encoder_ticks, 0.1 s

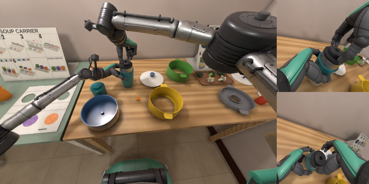R joints 110 8 -93 75 62 -94 92, 613 18 177, -1 -2 -100, 89 -46 0, 62, tips 15 8 125, 24 85 125, 7 85 126, -10 40 64, -22 39 58. L joints 58 41 -55 89 94 -29 34, 612 24 89, -9 -88 -46, -100 10 0, 72, tips 15 -3 124, 24 -90 126, 7 -90 125, -10 -43 56, -22 -42 51. Torso joints 188. Base. Head -5 39. Camera 169 -7 448, 64 -6 -77, -8 -100 2
3303,2139,988,2897,2753,983,3094,62,15,8,125,24,85,125,7,85,126,-10,40,64,-22,39,58,2703,2510,1424,3060,3113,1713,2434,72,15,-3,124,24,-90,126,7,-90,125,-10,-43,56,-22,-42,51,188,0,0,2048,1995,2491

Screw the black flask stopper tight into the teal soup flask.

3285,2251,1016,3005,2761,1151,2835,63,15,8,125,24,86,125,7,85,126,-10,40,65,-21,39,60,2703,2510,1424,3060,3113,1714,2434,57,17,-40,119,23,-70,125,6,-72,122,-10,-43,56,-21,-42,51,188,0,0,2048,1996,2491
